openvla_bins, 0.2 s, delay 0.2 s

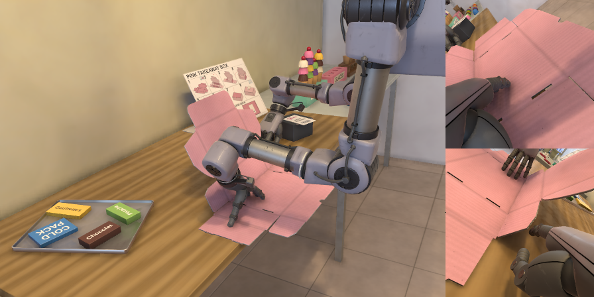R 193 2 1554, 7 92 38, -65 33 -69, 0, tips 33 78 95, 30 140 100, 5 40 63, -11 37 59, -27 36 54. L 61 188 1160, 1 95 31, -50 28 -82, 96, tips 12 29 115, 30 -140 101, 5 -152 102, -20 -141 101, -44 -120 88. Base. Camera 1387, -6 -93 -37

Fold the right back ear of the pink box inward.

140 127 127 127 116 123 0 128 128 128 128 128 128 128 128 128 128 128 128 128 128 128 128 128 128 128 128 128 255 128 128 128 128 128 128 128 128 128 128 128 128 128 128 128 128 128 128
